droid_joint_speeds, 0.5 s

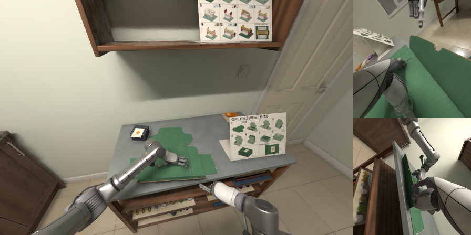R joints -5 62 -55 131 -24 -29 31, 402 -201 64, 52 0 -86, 45 85 27, 0, tips 27 86 101, 31 119 131, 5 43 71, -11 41 63. L joints 32 19 -41 91 60 -72 -43, 568 12 -6, 1 0 -100, 0 100 0, 104, tips 6 40 114, 25 -143 111, 6 -143 112, -12 -143 108. Torso joints 802. Base. Camera 139 -5 717, 81 -2 -59, -3 -100 0

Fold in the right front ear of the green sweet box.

[-0.10, 0.07, 0.14, -0.08, -0.08, 0.22, -0.01, 1.00, 0.000, 0.000, 0.000, 0.000, 0.000, 0.000, 0.000, 0.000, 0.000, 0.000, 0.000, 0.000, 0.00, 0.00, 0.00, 0.00, 0.00, 0.00, 0.00, 0.00, 0.000, 0.000, 0.000, 0.000, 0.000, 0.000, 0.000, 0.000, 0.000, 0.000, 0.000, 0.000, 0.000, 0.000, 0.000, 0.000]
